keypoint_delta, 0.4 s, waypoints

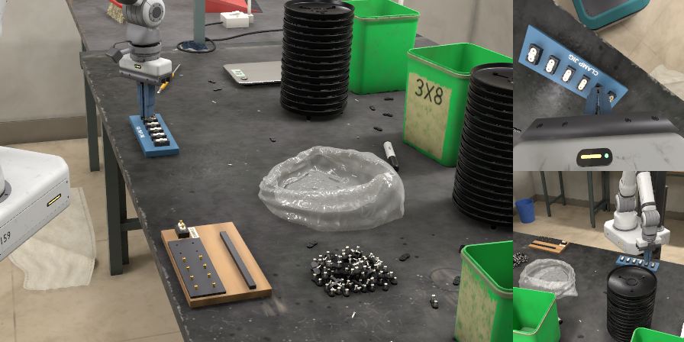R -223 580 1567, 0 100 0, -83 0 55, 4. Camera 1385, 1 42 91, 100 -3 0

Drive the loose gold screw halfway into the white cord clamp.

R500502501482500492520500504
